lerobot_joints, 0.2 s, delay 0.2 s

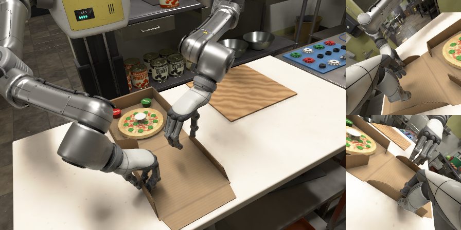R joints 62 28 -54 56 98 -67 -64, 742 -106 28, 0 0 -100, 0 100 0, 0, tips 17 38 133, 24 51 134, 4 52 135, -12 52 131. L joints 64 40 -66 87 91 -46 -32, 702 42 89, 9 -8 -99, -16 98 -9, 47, tips 13 -19 135, 24 -82 135, 6 -82 135, -11 -83 131. Torso joints 801. Base. Camera 1192 -209 579, -73 34 -60, 47 88 -8
{"right_j1.pos": 62.4, "right_j2.pos": 28.2, "right_j3.pos": -54.2, "right_j4.pos": 55.8, "right_j5.pos": 97.9, "right_j6.pos": -67.4, "right_j7.pos": -63.6, "right_grip.pos": 0, "right_thumb_x.pos": 16.6, "right_thumb_y.pos": 38.3, "right_thumb_z.pos": 133.4, "right_index_x.pos": 24.1, "right_index_y.pos": 51.2, "right_index_z.pos": 134.4, "right_middle_x.pos": 4.1, "right_middle_y.pos": 51.8, "right_middle_z.pos": 134.5, "right_ring_x.pos": -11.6, "right_ring_y.pos": 52.3, "right_ring_z.pos": 131.5, "left_j1.pos": 64.1, "left_j2.pos": 39.9, "left_j3.pos": -66.5, "left_j4.pos": 87.1, "left_j5.pos": 91.3, "left_j6.pos": -46.1, "left_j7.pos": -31.7, "left_grip.pos": 46, "left_thumb_x.pos": 13.3, "left_thumb_y.pos": -18.7, "left_thumb_z.pos": 134.7, "left_index_x.pos": 24.5, "left_index_y.pos": -82.4, "left_index_z.pos": 135.5, "left_middle_x.pos": 6.1, "left_middle_y.pos": -82.3, "left_middle_z.pos": 135.3, "left_ring_x.pos": -11.3, "left_ring_y.pos": -83.4, "left_ring_z.pos": 131.4, "t1.pos": 801.0, "forward.pos": 0.0, "left.pos": 0.0, "turn_left.pos": 0.0}

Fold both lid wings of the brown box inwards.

{"right_j1.pos": 62.4, "right_j2.pos": 28.1, "right_j3.pos": -54.2, "right_j4.pos": 55.5, "right_j5.pos": 97.8, "right_j6.pos": -67.2, "right_j7.pos": -63.7, "right_grip.pos": 0, "right_thumb_x.pos": 18.6, "right_thumb_y.pos": 69.2, "right_thumb_z.pos": 119.4, "right_index_x.pos": 19.6, "right_index_y.pos": 34.8, "right_index_z.pos": 126.1, "right_middle_x.pos": 5.1, "right_middle_y.pos": 42.2, "right_middle_z.pos": 129.0, "right_ring_x.pos": -11.1, "right_ring_y.pos": 47.4, "right_ring_z.pos": 128.9, "left_j1.pos": 59.3, "left_j2.pos": 41.8, "left_j3.pos": -72.7, "left_j4.pos": 106.7, "left_j5.pos": 58.7, "left_j6.pos": -42.7, "left_j7.pos": -8.2, "left_grip.pos": 46, "left_thumb_x.pos": 13.2, "left_thumb_y.pos": -18.5, "left_thumb_z.pos": 133.7, "left_index_x.pos": 25.1, "left_index_y.pos": -82.8, "left_index_z.pos": 134.8, "left_middle_x.pos": 6.1, "left_middle_y.pos": -82.5, "left_middle_z.pos": 135.3, "left_ring_x.pos": -11.3, "left_ring_y.pos": -83.5, "left_ring_z.pos": 131.4, "t1.pos": 801.1, "forward.pos": 0.0, "left.pos": 0.1, "turn_left.pos": 0.0}
